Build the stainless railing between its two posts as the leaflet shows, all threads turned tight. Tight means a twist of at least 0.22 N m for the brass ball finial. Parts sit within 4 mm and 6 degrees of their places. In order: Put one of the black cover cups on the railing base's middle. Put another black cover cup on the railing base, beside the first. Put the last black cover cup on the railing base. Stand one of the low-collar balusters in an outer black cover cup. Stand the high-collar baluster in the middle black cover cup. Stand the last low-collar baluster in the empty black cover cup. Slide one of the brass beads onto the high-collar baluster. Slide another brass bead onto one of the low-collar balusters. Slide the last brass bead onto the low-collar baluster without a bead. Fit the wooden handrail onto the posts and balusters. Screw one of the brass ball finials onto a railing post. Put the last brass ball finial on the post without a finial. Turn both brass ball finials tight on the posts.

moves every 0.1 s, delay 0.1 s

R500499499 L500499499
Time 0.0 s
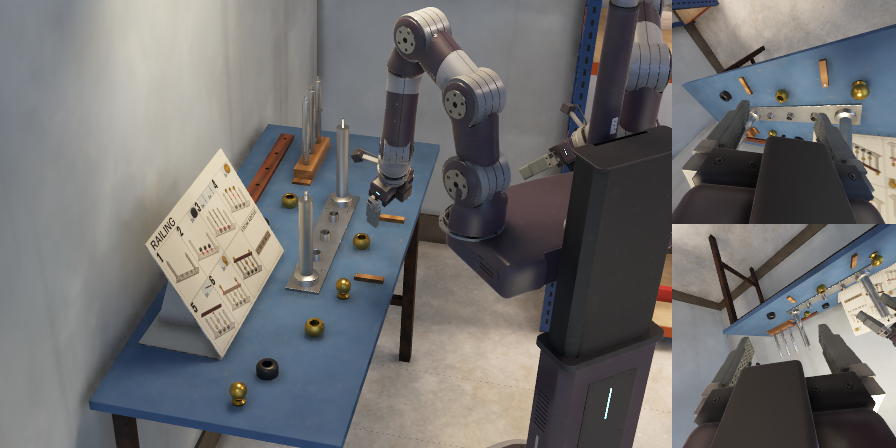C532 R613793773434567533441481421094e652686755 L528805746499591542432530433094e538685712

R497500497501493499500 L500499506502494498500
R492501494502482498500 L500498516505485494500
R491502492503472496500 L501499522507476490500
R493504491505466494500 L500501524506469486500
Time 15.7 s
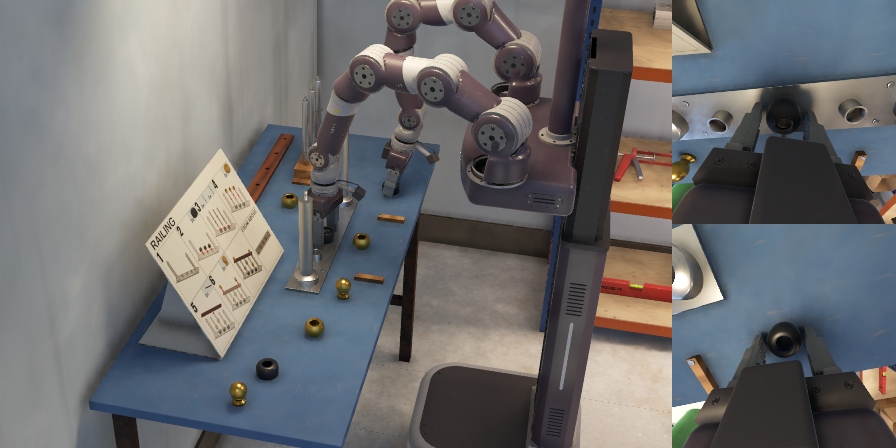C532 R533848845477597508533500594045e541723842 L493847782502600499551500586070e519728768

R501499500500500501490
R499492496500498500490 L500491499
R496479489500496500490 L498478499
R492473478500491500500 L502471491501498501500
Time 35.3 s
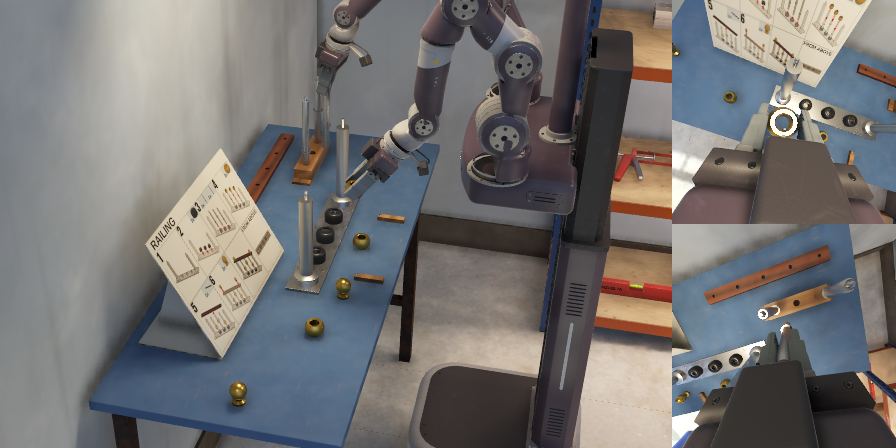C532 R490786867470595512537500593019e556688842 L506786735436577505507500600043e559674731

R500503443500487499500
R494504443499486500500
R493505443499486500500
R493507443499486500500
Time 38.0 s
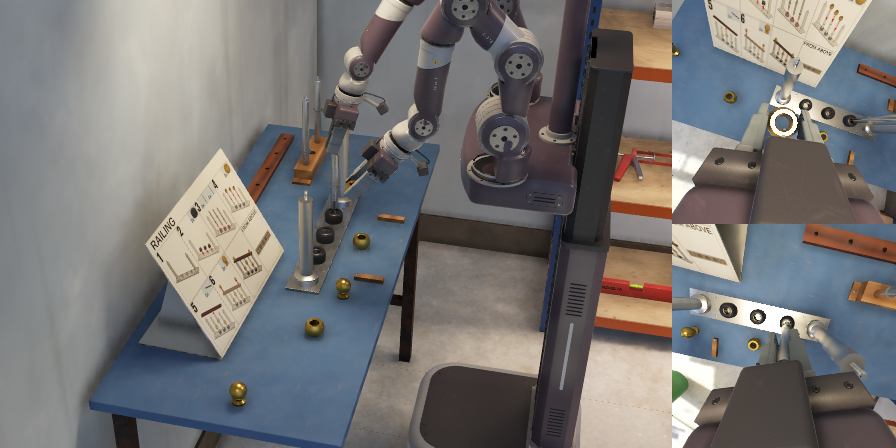C532 R493797805469595496487500599019e554688814 L506786735436577505507500600043e559674731

R502505500
R502506500
R501507501
R501508501
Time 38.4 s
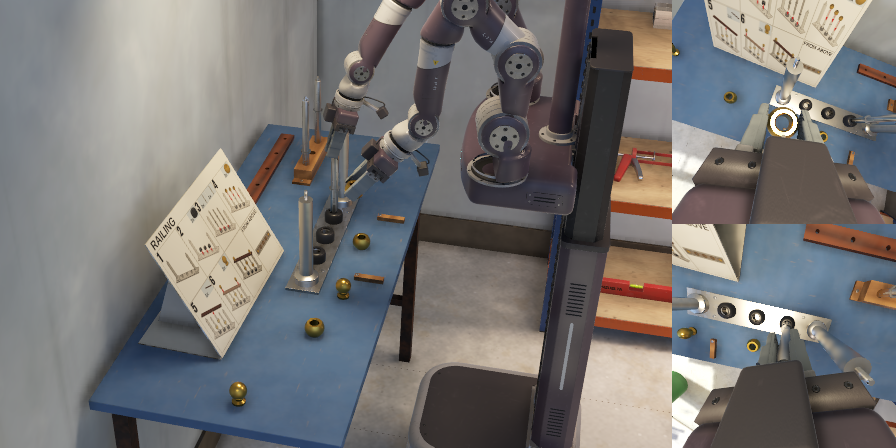C532 R493800805469595496487500599019e553690814 L506786735436577505507500600043e559674731

R501509500
R501510501
R501508501
R501505501
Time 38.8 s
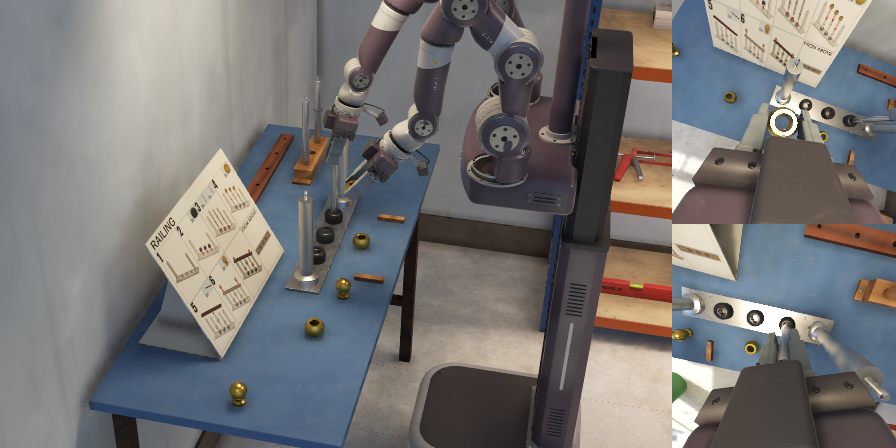C532 R493804805469595495487500599019e551693813 L506786735436577505507500600043e559674731

hold
hold
hold
R502500501500500500532
hold
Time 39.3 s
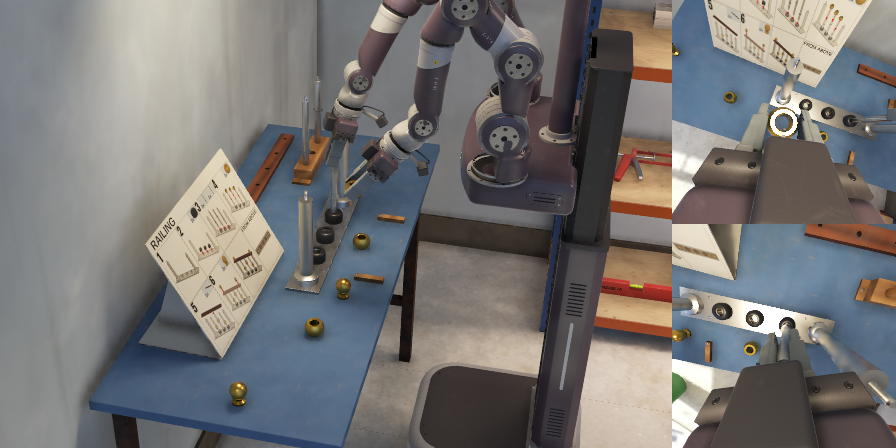C532 R493805805469595495487500599019e550694813 L506786735436577505507500600043e559674731

hold
R501499500
R509495502
R523489505500501500500
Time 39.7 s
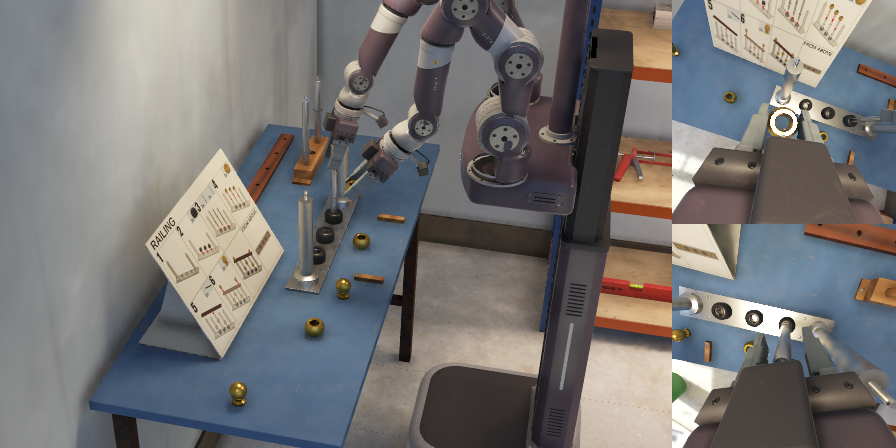C532 R493806806469595495487500599051e550694813 L506786735436577505507500600043e559674731

R533478510500502501500
R536468514500503500500
R531466522500505500500
R521472532500508499500
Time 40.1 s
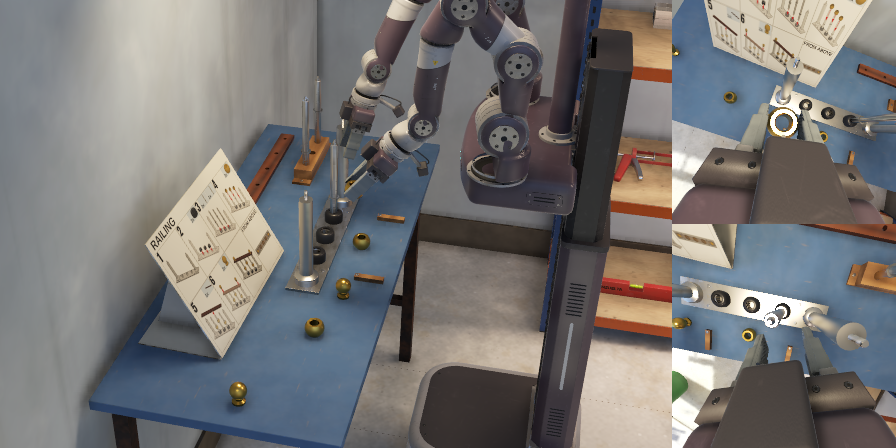C532 R504797809468595496489501599051e560685816 L506786735436577505507500600043e559674731

R513483543500512499500
R508493551501516499500
R503500556501517499500
R498504557500517499500
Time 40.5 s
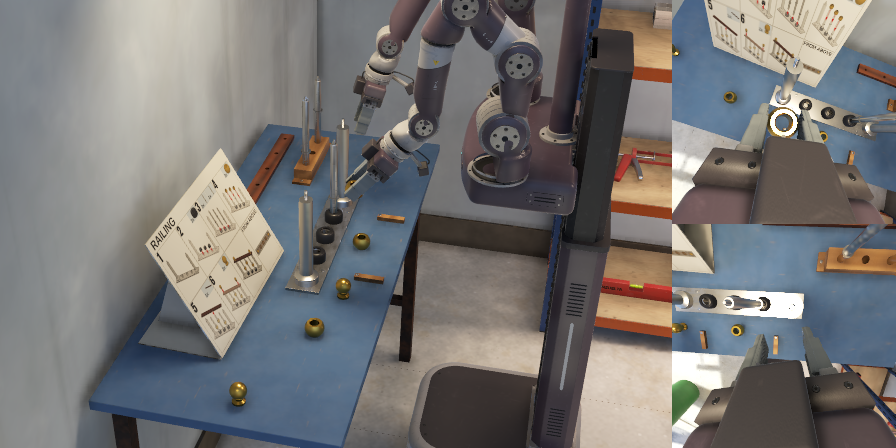C532 R511790826468595501506501600051e569678823 L506786735436577505507500600043e559674731

R493507557500516500500
R489509556501515500500
R485511555501514500500
R482512554501513500500
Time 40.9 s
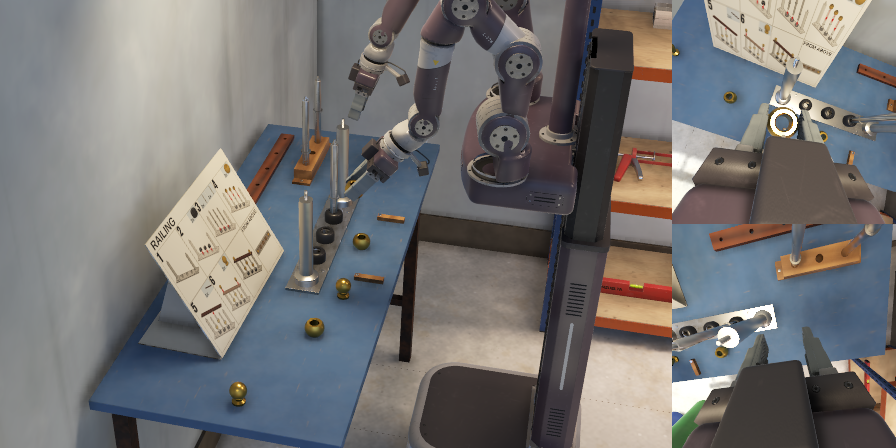C532 R509792850470595508528501596051e565681834 L506786735436577505507500600043e559674731

R481512553501511500500
R481512553501510500500
R483511552501510501500
R485511550501509501500
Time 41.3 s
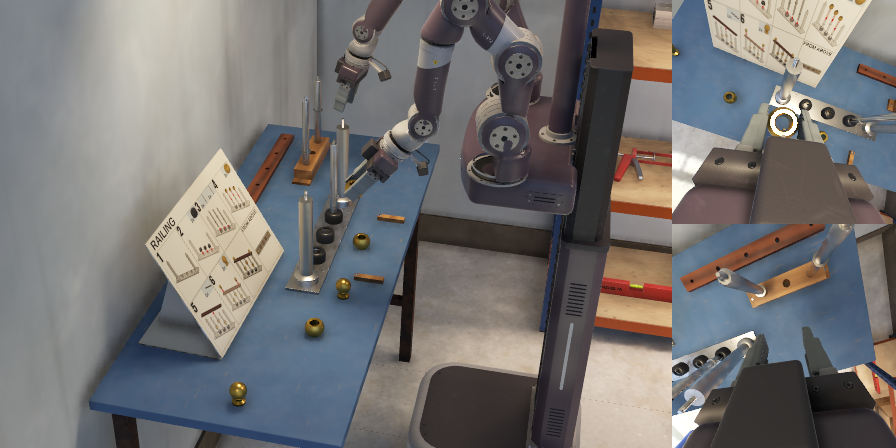C532 R501798872473595512544501590051e557690845 L506786735436577505507500600043e559674731

R488509543501508500500
R493507532501506500500
R496503520501504501500
hold
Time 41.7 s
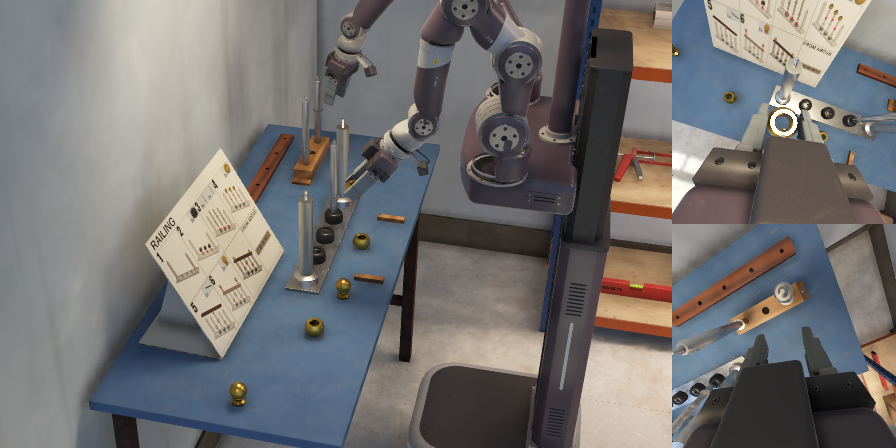C532 R496802890474595515554501584051e553699855 L506786736436577505507500600043e559674731

hold
hold
hold
hold
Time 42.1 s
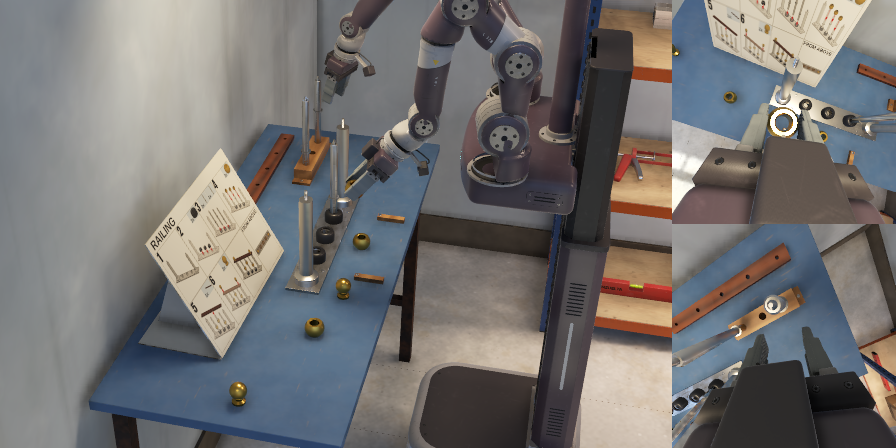C532 R496802893474595517555501584051e553700856 L506786735436577505507500600043e559674731

hold
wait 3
R490502506
R479505513
R477506514
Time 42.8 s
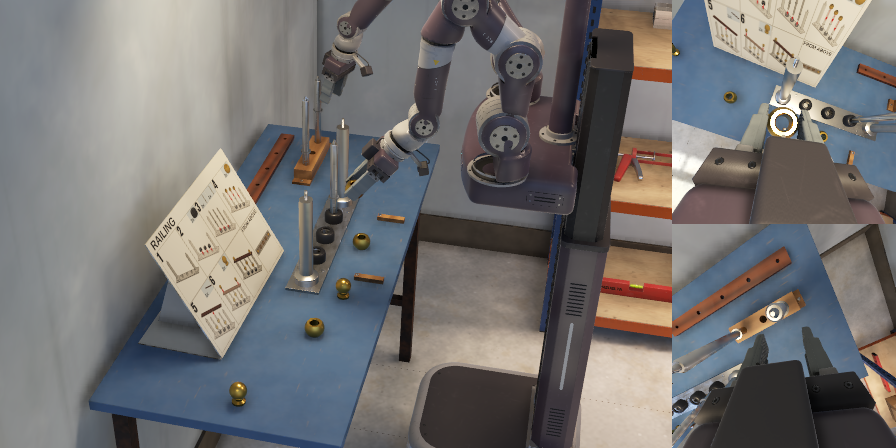C532 R493803894474595517555501584051e552701856 L507786735436577505507500600043e559674731

R481504512
R486503509
R490502507
R495500504
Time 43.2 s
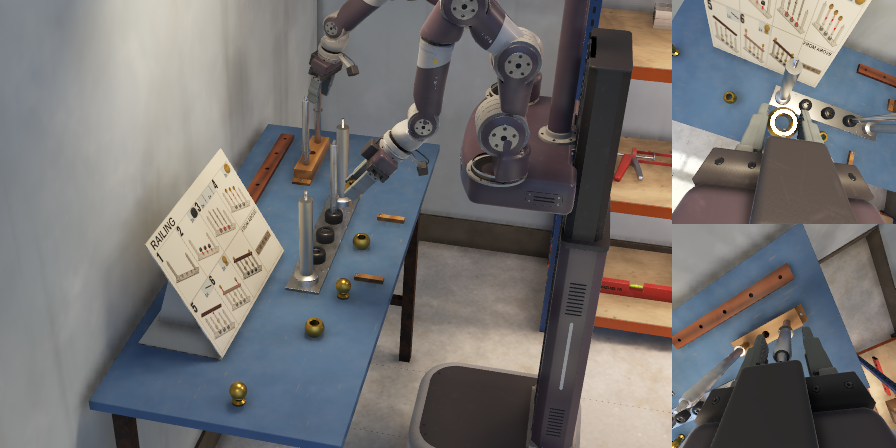C532 R485805899474595516555500583051e548709859 L506786736436577505507500600043e559674731

hold
R500499499
hold
hold
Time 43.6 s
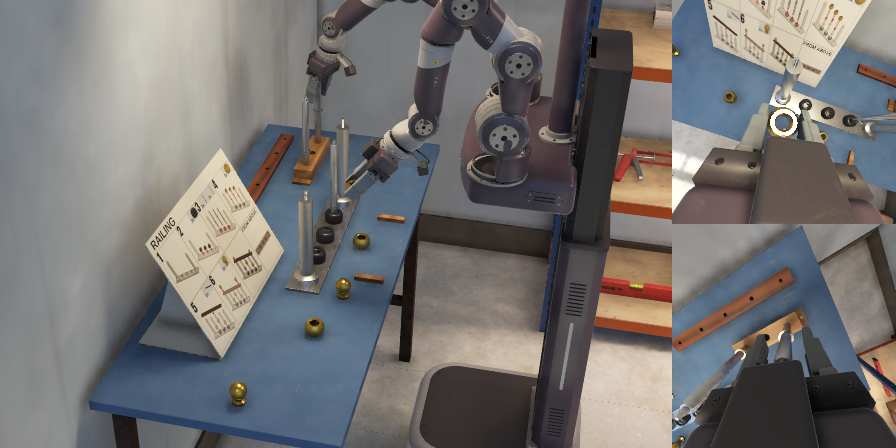C532 R484805900474595517555500583051e547711860 L506786735436577505507500600043e559674731

hold
R501499500500500500460
R501499500500500500460
R501499500500500500460
R501499499500500500481
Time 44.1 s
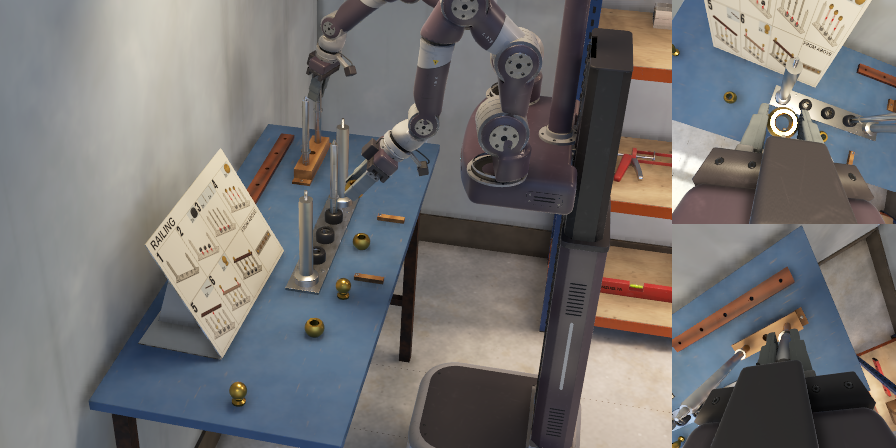C532 R484805900474595517555500583019e547711860 L506786735436577505507500600043e559674731

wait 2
R501492499
R500479499
R499467498500499500500
R498461496
